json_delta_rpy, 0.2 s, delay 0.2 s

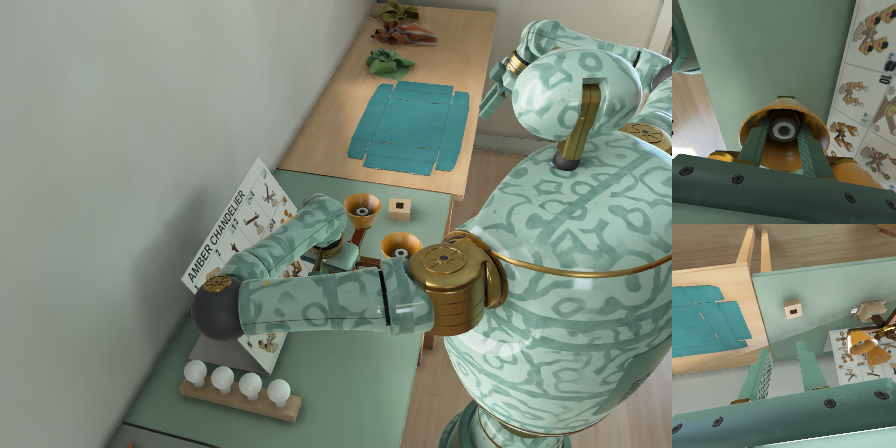R 478 -367 327, 35 33 -88, -68 73 0, 31. L 388 182 170, 9 -18 -98, 91 41 0, 36. Base. Camera -279 684 1047, 60 -46 -66, -63 -78 -3

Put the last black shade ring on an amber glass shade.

{"left": {"grip": 0.46}}
